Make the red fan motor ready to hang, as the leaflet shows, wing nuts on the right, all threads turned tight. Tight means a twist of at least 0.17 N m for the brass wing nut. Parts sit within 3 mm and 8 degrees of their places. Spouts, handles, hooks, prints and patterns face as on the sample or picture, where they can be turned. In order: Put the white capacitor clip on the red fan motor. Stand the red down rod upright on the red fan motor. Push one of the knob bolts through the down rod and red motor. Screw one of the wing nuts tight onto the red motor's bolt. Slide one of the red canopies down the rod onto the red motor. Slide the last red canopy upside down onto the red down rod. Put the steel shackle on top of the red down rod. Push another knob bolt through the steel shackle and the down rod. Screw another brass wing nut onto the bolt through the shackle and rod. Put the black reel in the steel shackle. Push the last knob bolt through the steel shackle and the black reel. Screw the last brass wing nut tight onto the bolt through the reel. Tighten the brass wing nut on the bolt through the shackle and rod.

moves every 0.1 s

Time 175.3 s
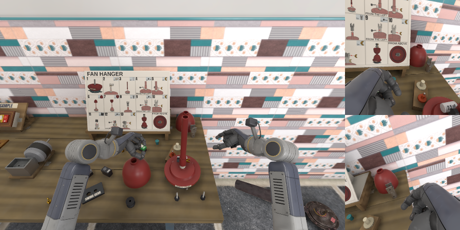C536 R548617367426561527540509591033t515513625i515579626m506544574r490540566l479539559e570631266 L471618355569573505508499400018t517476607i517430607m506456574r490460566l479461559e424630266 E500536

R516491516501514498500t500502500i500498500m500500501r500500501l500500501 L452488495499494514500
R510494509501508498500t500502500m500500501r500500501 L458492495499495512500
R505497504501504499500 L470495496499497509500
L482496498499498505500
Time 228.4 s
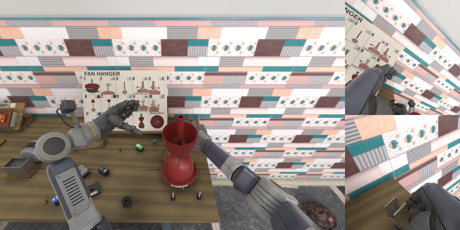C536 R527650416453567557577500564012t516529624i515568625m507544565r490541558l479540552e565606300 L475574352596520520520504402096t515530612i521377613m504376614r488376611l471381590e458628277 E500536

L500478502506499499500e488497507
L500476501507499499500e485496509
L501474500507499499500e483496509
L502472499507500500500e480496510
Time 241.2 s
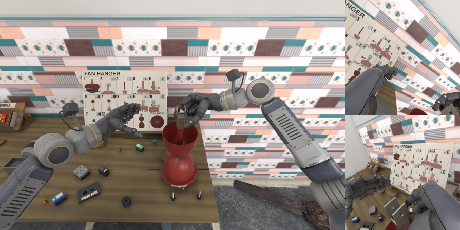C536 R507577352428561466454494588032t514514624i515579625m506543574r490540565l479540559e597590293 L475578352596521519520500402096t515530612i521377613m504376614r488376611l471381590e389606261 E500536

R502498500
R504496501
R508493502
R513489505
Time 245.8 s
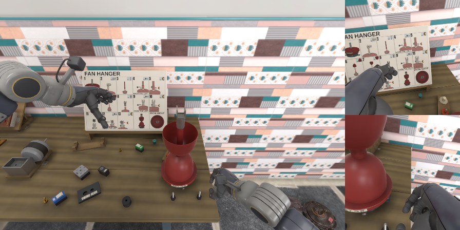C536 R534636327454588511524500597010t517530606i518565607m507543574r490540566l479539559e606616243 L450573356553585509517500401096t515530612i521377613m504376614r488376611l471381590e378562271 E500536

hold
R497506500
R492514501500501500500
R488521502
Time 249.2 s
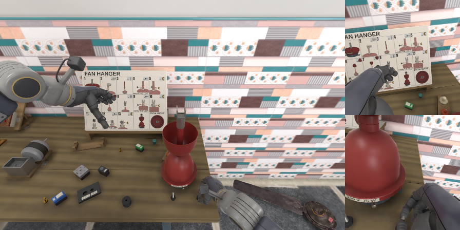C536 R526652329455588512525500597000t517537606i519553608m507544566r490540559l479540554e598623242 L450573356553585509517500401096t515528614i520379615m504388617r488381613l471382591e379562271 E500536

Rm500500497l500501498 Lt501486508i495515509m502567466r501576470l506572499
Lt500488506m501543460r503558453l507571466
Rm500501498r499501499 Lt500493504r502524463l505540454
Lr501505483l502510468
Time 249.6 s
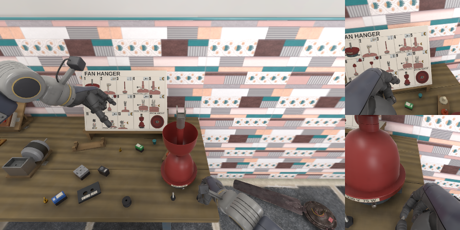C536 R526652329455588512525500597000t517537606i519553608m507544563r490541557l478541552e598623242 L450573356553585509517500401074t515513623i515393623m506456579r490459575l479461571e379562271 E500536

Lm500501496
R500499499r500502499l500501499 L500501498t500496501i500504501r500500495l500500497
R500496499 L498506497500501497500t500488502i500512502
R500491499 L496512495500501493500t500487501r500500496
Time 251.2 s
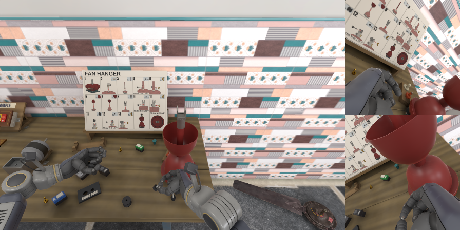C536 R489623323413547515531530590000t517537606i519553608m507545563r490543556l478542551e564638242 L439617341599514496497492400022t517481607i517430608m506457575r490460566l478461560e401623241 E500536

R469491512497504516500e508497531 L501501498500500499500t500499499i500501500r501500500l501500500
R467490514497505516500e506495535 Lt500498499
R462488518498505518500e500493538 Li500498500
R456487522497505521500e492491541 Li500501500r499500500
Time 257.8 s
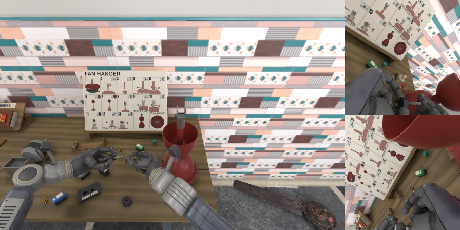C536 R462609340404494528520554582007t518531606i518563608m506544574r490540566l479539559e561634265 L450614340599512492495476403005t518467606i519440608m506455563r490457556l478458551e399621242 E500536

R503499499
hold
hold
Re504498505
Re511494512
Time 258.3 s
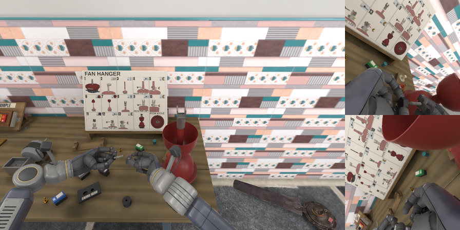C536 R462609340404494528520554582007t518531606i518563608m506544574r490540566l479539559e562634265 L450614340599512492495476403005t518467606i519440608m506455563r490457556l478458551e399621242 E500536

Re516490518
Re517487521 Lt503485492
Re518485523
Re517483524
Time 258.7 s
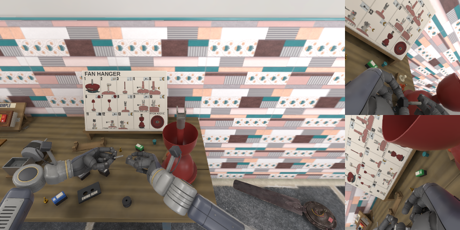C536 R462609340404494528520554582007t518531606i518563608m506544574r490540566l479539559e569628274 L450614340599512492495476403005t518468606i519440608m506455563r490457556l478458551e399621242 E500536

Re517481524
Re514482521
R502500499
hold
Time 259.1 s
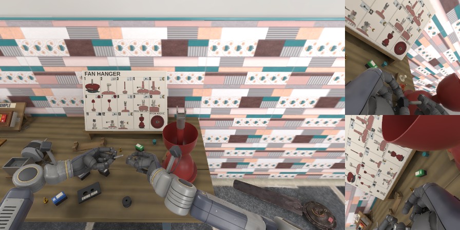C536 R462609340404494528520554582007t518531606i518563608m506544574r490540566l479539559e575622281 L450614340599512492495476403005t519468606i519440608m506455563r490457556l478458551e399621242 E500536

hold
hold
hold
R504502494500499497500 L492493507
R508504488499498492500e507497501 L482486515e484485517
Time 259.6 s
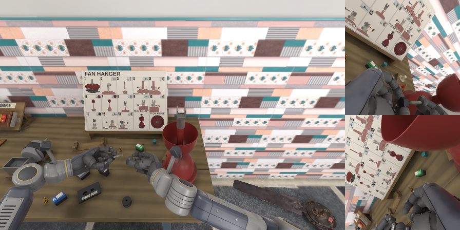C536 R463610339404496527521554582007t518531606i518563608m506544574r490540566l479539559e575622281 L448613342599512492495476403005t519468606i519440608m506455563r490457556l478458551e398620243 E500536

R515507482499497486500e515491505 L473480524e479477525
R522511477498496481500e522482510 L467476530
R530513475498494476500e527473515 L471477527
R537513475497493472500e528466518 L479483519
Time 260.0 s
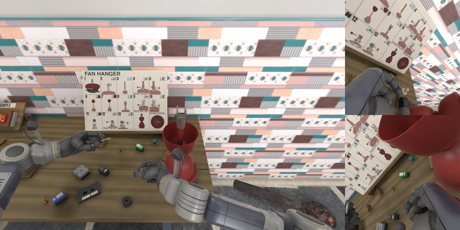C536 R472615330405523521530549582007t518531606i518563608m506544574r490540566l479539559e584615284 L436604353599512492495476403005t519468606i519440608m506455563r490457556l478458551e390610255 E500536

R542512478497493470500e526461519 L490491509
R544510482497493470500e523458518
R545508485497493470500e520458516 L501499499
R546507487497493470500e516459514
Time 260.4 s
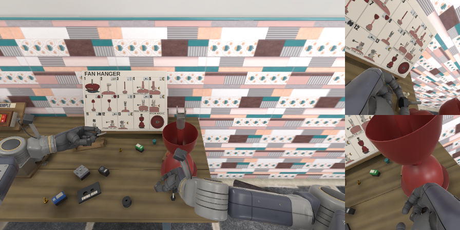C536 R491622322423563510541537583007t518531606i518563608m506544574r490540566l479539559e595598291 L433602356599512492495476403005t519468606i519440608m506455563r490457556l478458551e389607258 E500536

R545507486497493470500e512462512
R543507484497493470500e507465512
R538507483497493473500e501472510
R531507484498495477500e498478510
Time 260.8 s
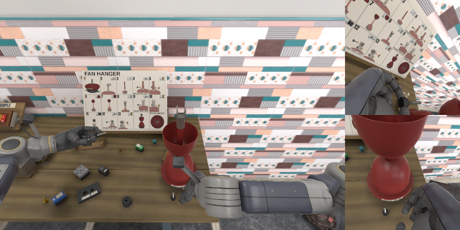C536 R511626315456590500545522587007t518531606i518563608m506544574r490540566l479539559e598583296 L433601356599512492495476403005t519468606i519440608m506455563r490457556l478458551e389607258 E500536

R521505486499496484500e495485508
R512503490499497490500e496491506
R506502495499499495500
hold
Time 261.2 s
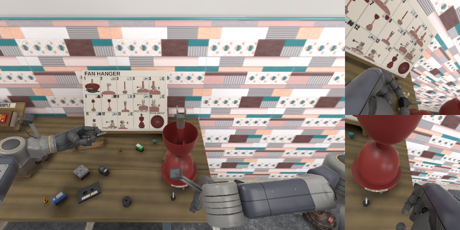C536 R518628310472596497545515588007t518531606i518563608m506544574r490540566l479539559e597579298 L433601356599512492495476403005t519468606i519440608m506455563r490457556l478458551e389607258 E500536

hold
hold
B500502500
B499507500
B497514500
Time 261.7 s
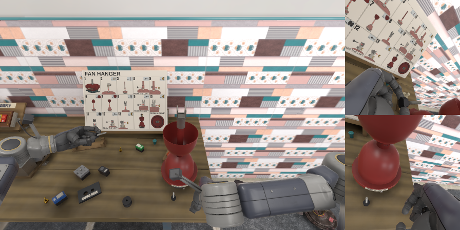C536 R517628310472596497545516588007t518531606i518563608m506544574r490540566l479539559e596579298 L432601356599512492495476403005t519468606i519440608m506455563r490457556l478458551e388607258 E500536

B495522500
B494530500
B492537500
B491543500
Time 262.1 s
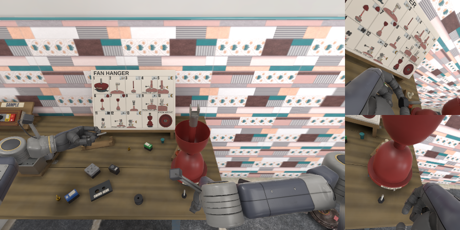C536 R518628310472596497545516588007t518531606i518563608m506544574r490540566l479539559e596579298 L432601356599512492495476403005t519468606i519440608m506455563r490457556l478458551e388607258 E500536

B490549499
B489554499
B488557500
B488560500
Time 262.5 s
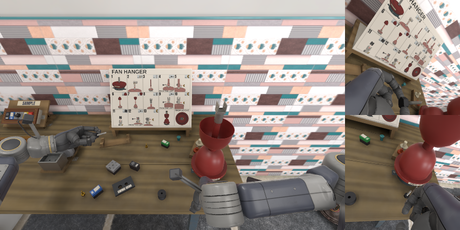C536 R518628310472596497545516588007t518531606i518563608m506544574r490540566l479539559e596579298 L433601356599512492495476403005t519468606i519440608m506455563r490457556l478458551e388607258 E500536

B487563499
Li503518488 B487566499
B487566500
R500499499 B487566500
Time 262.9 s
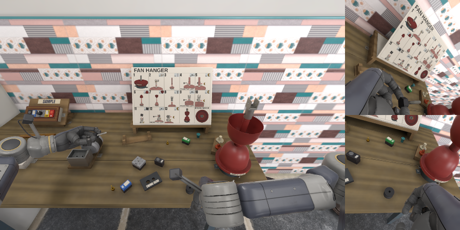C536 R518628310472596497545516588007t518531606i518563608m506544574r490540566l479539559e597579298 L433601356599512492495476403005t519468606i518440608m506455563r490457556l478458551e389607258 E500536

B486565500
B487563499
B488560499
B488556500
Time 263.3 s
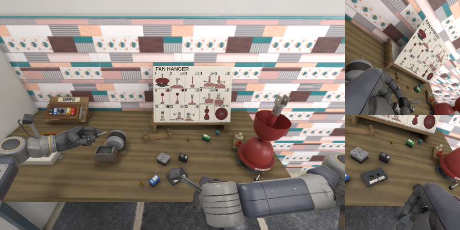C536 R518628310472596497545516588007t518531606i518563608m506544574r490540566l479539559e597579299 L433601356599512492495476403005t520468606i518440608m506455563r490457556l478458551e389607258 E500536

B489552500
B491547500
B492541500
B493534500
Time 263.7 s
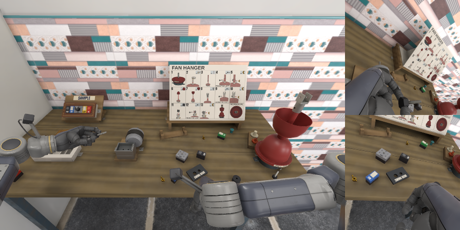C536 R518628310472596497545516588007t518531606i518563608m506544574r490540566l479539559e595579298 L433601356599512492495476403005t520468606i518440608m506455563r490457556l478458551e387607258 E500536

B494528499
B496521499
B497513500
hold
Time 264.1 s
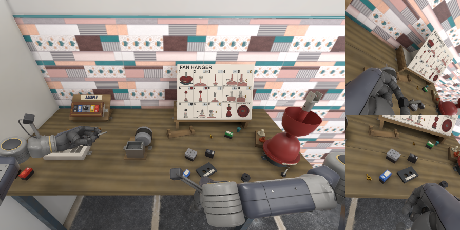C536 R518628310473596497545516588007t518531606i518563608m506544574r490540566l479539559e598579298 L433601356599512492495476403005t520468606i518440608m506455563r490457556l478458551e390607258 E500536

L502499499
Lt500484492
hold
hold
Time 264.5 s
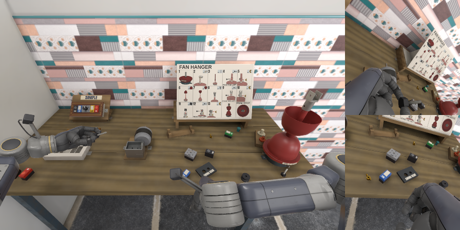C536 R518628310472596497545516588007t518531606i518563608m506544574r490540566l479539559e596579298 L433601356599512492495476403005t519468607i518440608m506455563r490457556l478458551e388607258 E500536

R496501504500499497500
R493504511499498492500 L501499499
R486508522499497486500
R479511531499496481500
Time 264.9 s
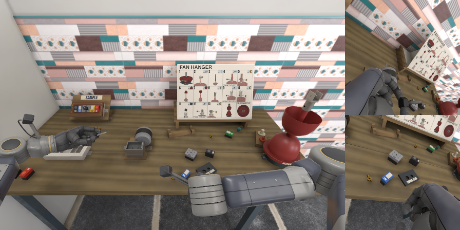C536 R515630316484599495544511589007t518531606i518563608m506544574r490540566l479539559e588577304 L433601356599512492495476403005t519468607i518440608m506455563r490457556l478458551e389607258 E500536

R474514538498494476500e437486527
R471516542498493472500e429484523
R470517543498493472500e426491514
R471516541498494474500e427496505
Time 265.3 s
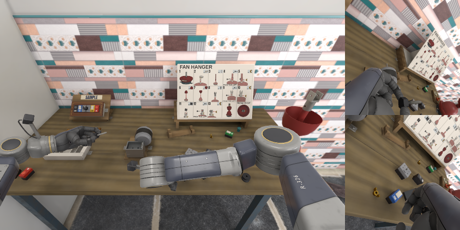C536 R505637331519598492538500593007t518531606i518563608m506544574r490540566l479539559e558572314 L433602356599512492495476403005t519468607i518440608m506455563r490457556l478458551e389607258 E500536

R475516538499494476500
R478514535499494478500
R484510526500496483500
R491507516500497490500
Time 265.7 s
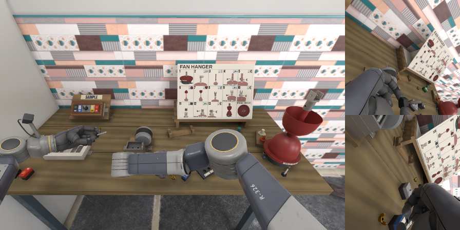C536 R495643349555583492528491596007t518531606i518563608m506544574r490540566l479539559e531574311 L433601356599512492495476403005t519468607i518440608m506455563r490457556l478458551e389607258 E500536

R497504508500498495500 Lt499485492
hold
hold
hold
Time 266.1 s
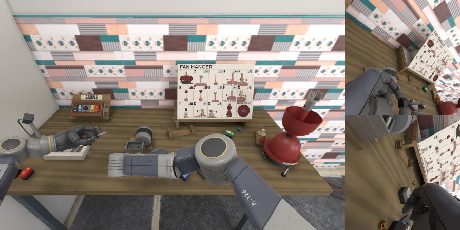C536 R494644351559580492526490596007t518531606i518563608m506544574r490540566l479539559e527575309 L433601356599512492495476403005t518468607i518440608m506455563r490457556l478458551e389607258 E500536

R506506497
R511513494501499501500
R516519492501498501500
R519522491e515509502
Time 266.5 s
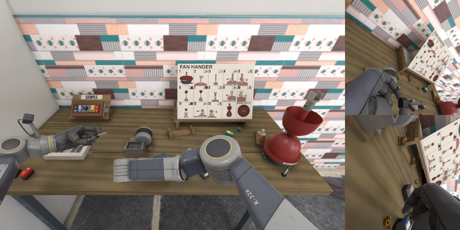C536 R498649349559581494525489596007t518531606i518563608m506544574r490540566l479539559e532578310 L433601356599512492495476403005t517468607i518440608m506455563r490457556l478458551e389607258 E500536

R517521493500499500500e510507501
R514517496
R510512498
R507508499
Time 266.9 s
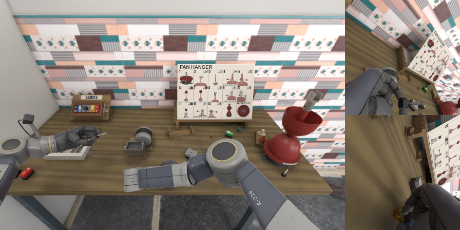C536 R504657347559581494524489597007t518531606i518563608m506544574r490540566l479539559e536581311 L433601356599512492495476403005t517468607i518440608m506455563r490457556l478458551e389607258 E500536

R504504499
R502500499
hold
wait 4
R501499500
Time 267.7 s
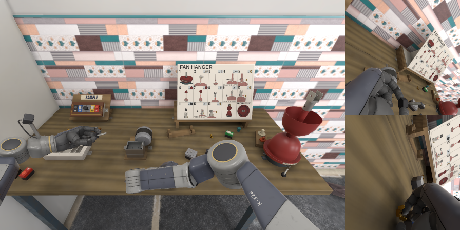C536 R505658347559581494524489597007t517531606i518563608m506544574r490540566l479539559e536581311 L433601356599512492495476403005t517468607i518440608m506455563r490457556l478458551e389607258 E500536

hold
R501499499
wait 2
Rt500505500i501495500
hold
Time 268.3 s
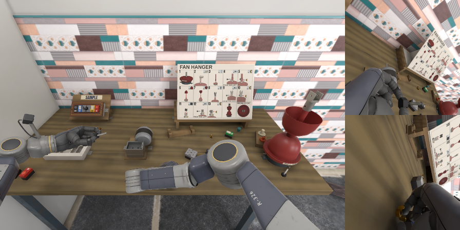C536 R505658347559581494524489597004t517533606i518561608m506544574r490540566l479539559e536581311 L433601356599512492495476403005t517468607i518440608m506455563r490457556l478458551e389607258 E500536

Ri500495500
Ri500495500
Ri500495500
Rt500501500i501495500
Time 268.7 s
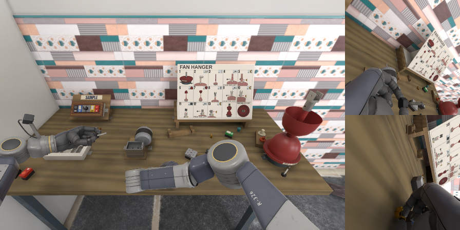C536 R505658347559581494524489597000t517536607i519555608m506544574r490540566l479539559e536581311 L433601356599512492495476403005t517468607i518440608m506455563r490457556l478458551e389607258 E500536

Rt500502500i501495499
Rt500503500
Rt500499500i500499500
Rt501505497i501495497m500500499r500500499l500500499
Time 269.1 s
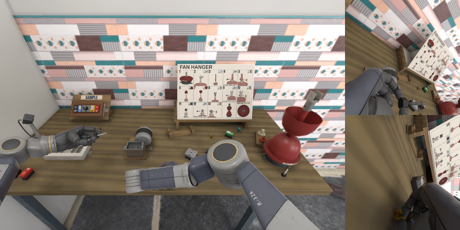C536 R505658347559581494524489597000t517537607i519553608m506544574r490540566l479539559e536581311 L433601356599512492495476403005t517468607i518440608m506455563r490457556l478458551e389607258 E500536

Rt502511493i502490493m500500497r500500497l500500497
Rt502515490i503486490l501500497
Rm500500497r500500497
Rt502514492m500500497r500500497l501501498
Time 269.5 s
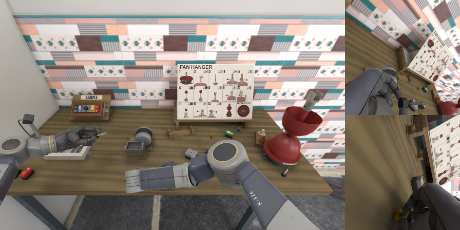C536 R505658347559581494524489597000t517539605i519551607m506544570r490540562l479539556e536581311 L433601356599512492495476403005t517468607i518440608m506455563r490457556l478458551e389607258 E500536

Rm500500497l501501498
Rt502513493m500500497r500500497l500500498
Rm500500497r500500497l500500498
R501497499
R501493499m500500497r500501498l500501498
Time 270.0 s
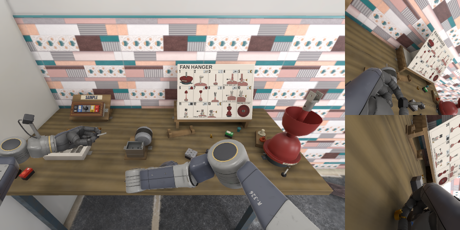C536 R505657347559581494524489597000t517539605i519551607m506544567r490540559l479540553e537581311 L433601356599512492495476403005t517468607i518440608m506455563r490457556l478458551e389607258 E500536

R501487499501500501500
R502481498502499502500m500500497r500501498
R502477496503498505500
R502474494505496510500m500501498r499501499l500501499e524481507
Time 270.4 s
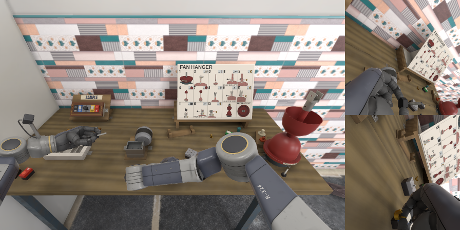C536 R505649347554584499522487597000t517539605i519551607m506544564r490541557l479541552e541577312 L433601356599512492495476403005t517468607i518440608m506455563r490457556l478458551e389607258 E500536

R504474490509494516500e535481506
R508477485512492520500e546483504
R511481480513491523500r500502499
R514484476513490523500
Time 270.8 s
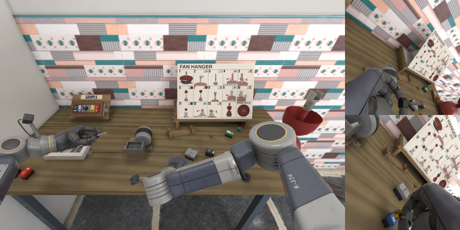C536 R507639341524595521516475595000t517539605i519551607m506545563r490542556l478542551e560569314 L433601356599512492495476403005t517468607i518440608m506455563r490457556l478458551e389607258 E500536

R516484472513490524500
R520484468513490524500e552495486
R523484468512491523500e550494482
R522484471511492520500
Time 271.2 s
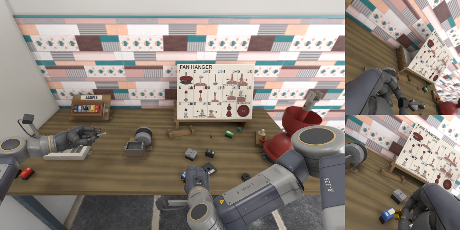C536 R514633330491592539514463592000t517539605i519551607m506545563r490543556l478542551e583567308 L433601356599512492495476403005t517468607i518440608m506455563r490457556l478458551e389607258 E500536

R518486477509493516500
R513489484506495511500
R507493491503498506500e520502488
hold
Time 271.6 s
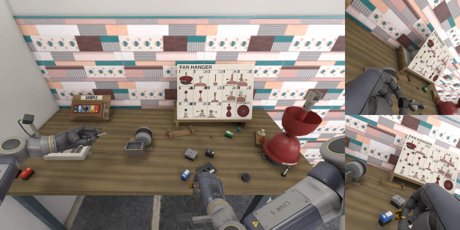C536 R519629323472584546515457589000t517539605i519551607m506545563r490543556l478542551e596568301 L433602356599512492495476403005t517468607i518440608m506455563r490457556l478458551e389607258 E500536

R501499499
hold
hold
B500498500
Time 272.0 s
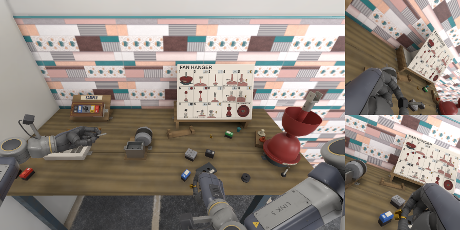C536 R519629323472584546514457589000t517539605i519551607m506545563r490543556l478542551e596568300 L433602356599512492495476403005t517468607i518440608m506455563r490457556l478458551e389607258 E500536

B502492500
R501500499 B504484500
B505475500
B507467500
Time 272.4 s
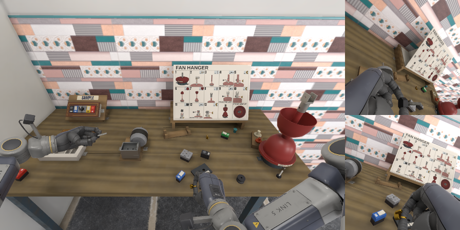C536 R519629323472584546514456589000t517539605i519551607m506545563r490543556l478542551e596568300 L433602356599512492495476403005t517468607i518440608m506455563r490457556l478458551e388607258 E500536

B509459501
B510453501
B511448501
B512443500
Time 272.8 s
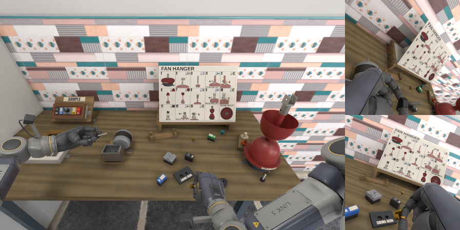C536 R519629323472584546514456589000t517539605i519551607m506545563r490543556l478542551e597568300 L433602356599512492495476403005t517468607i518440608m506455563r490457556l478458551e389607258 E500536

B513439500
B513436501
B514434501
B514433501
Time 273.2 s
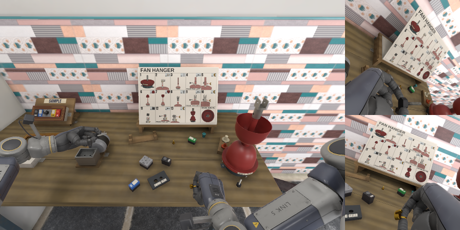C536 R519629323472584546514456589000t517539605i519551607m506545563r490543556l478542551e593568300 L433602356599512492495476403005t517468607i518440608m506455563r490457556l478458551e385607257 E500536

B514433500
B514435501
Lt502485493 B514437501
B513440501
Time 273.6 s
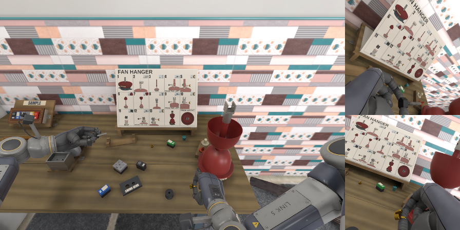C536 R519629323472584546514457589000t517539605i519551607m506545563r490543556l478542551e593568300 L433602356599512492495476403005t517468607i518440608m506455563r490457556l478458551e385607257 E500536

B511445500
B510450500
B509456500
B508463501
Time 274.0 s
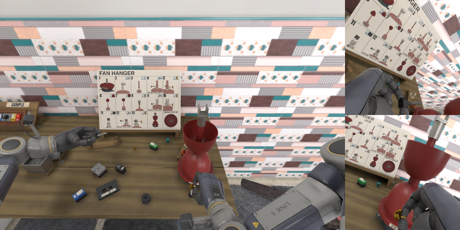C536 R518629323472584546514457589000t517539605i519551607m506545563r490543556l478542551e593568300 L432602356599512492495476403005t517468607i518440608m506455563r490457556l478458551e386607257 E500536

B507471501
B505479500
B503487500
B501494500
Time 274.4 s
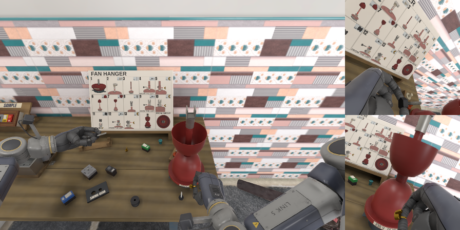C536 R518629323472584546514457589000t517539605i519551607m506545563r490543556l478542551e595568300 L432602356599512492495476403005t517468607i518440608m506455563r490457556l478458551e388607258 E500536

hold
hold
hold
hold
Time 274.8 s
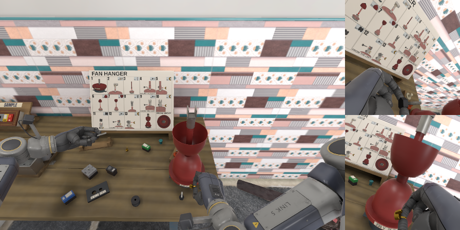C536 R519629323472584546514456589000t517539605i519551607m506545563r490543556l478542551e597568300 L433602356599512492495476403005t517468607i518440608m506455563r490457556l478458551e389607258 E500536

hold
hold
hold
hold
R505496501501499501500 L507497499500500501500
